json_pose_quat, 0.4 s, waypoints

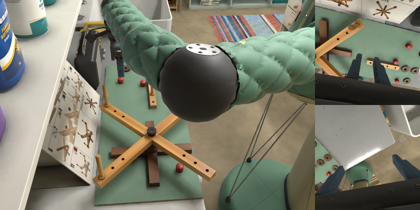R 733 -333 270, 0 0 -100, 0 -100 0, 110. L 707 248 206, 0 0 -100, 31 -95 0, 27. Camera 399 1017 769, 17 -73 -66, -97 -24 1
{"right": {"position": [0.733, -0.333, 0.270], "rotation": [0.001, 1.000, 0.000, -0.001], "gripper": 0.110}, "left": {"position": [0.707, 0.248, 0.206], "rotation": [0.002, -0.987, -0.158, -0.002], "gripper": 0.027}}

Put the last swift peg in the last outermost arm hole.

{"left": {"position": [0.633, 0.131, 0.142], "rotation": [0.001, -0.987, -0.158, 0.000]}}
